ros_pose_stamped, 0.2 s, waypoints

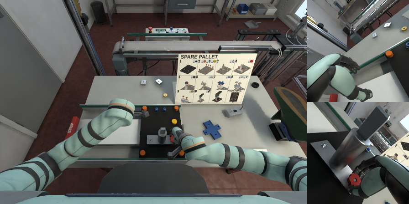R 294 -96 87, 0 7 -100, 98 18 1, 22, tips 11 22 104, 21 57 105, 5 57 104. L 370 119 190, 0 0 -100, -94 -35 0, 52, tips 12 -7 104, 17 -72 105, 3 -72 105. Base. Head 0 54. Camera 74 -1 717, 57 0 -82, 0 -100 0
right_pose: {position: {x: 0.2937, y: -0.0957, z: 0.0871}, orientation: {x: -0.640, y: -0.768, z: -0.026, w: 0.022}}
right_gripper: {position: 0.0225}
right_thumb: {thumb_x: 0.0112, thumb_y: 0.0217, thumb_z: 0.1042}
right_index: {index_x: 0.0208, index_y: 0.0570, index_z: 0.1051}
right_middle: {middle_x: 0.0048, middle_y: 0.0566, middle_z: 0.1045}
left_pose: {position: {x: 0.3704, y: 0.1194, z: 0.1900}, orientation: {x: -0.820, y: 0.572, z: 0.001, w: 0.000}}
left_gripper: {position: 0.0519}
left_thumb: {thumb_x: 0.0123, thumb_y: -0.0071, thumb_z: 0.1044}
left_index: {index_x: 0.0174, index_y: -0.0716, index_z: 0.1052}
left_middle: {middle_x: 0.0032, middle_y: -0.0716, middle_z: 0.1052}
base: {forward: 0.0000, left: 0.0000, turn_left: 0.000}
head: {pan: 0.001, tilt: 0.948}

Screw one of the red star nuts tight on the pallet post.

right_pose: {position: {x: 0.2946, y: -0.0950, z: 0.0874}, orientation: {x: -0.747, y: -0.664, z: -0.023, w: 0.026}}
right_gripper: {position: 0.0061}
right_thumb: {thumb_x: 0.0170, thumb_y: 0.0585, thumb_z: 0.0864}
right_index: {index_x: 0.0179, index_y: 0.0381, index_z: 0.0981}
right_middle: {middle_x: 0.0044, middle_y: 0.0408, middle_z: 0.0977}
left_pose: {position: {x: 0.3707, y: 0.1196, z: 0.1899}, orientation: {x: -0.820, y: 0.572, z: 0.002, w: 0.000}}
left_gripper: {position: 0.0516}
left_thumb: {thumb_x: 0.0124, thumb_y: -0.0074, thumb_z: 0.1044}
left_middle: {middle_x: 0.0033, middle_y: -0.0723, middle_z: 0.1052}
base: {forward: 0.0000, left: -0.0001, turn_left: 0.000}
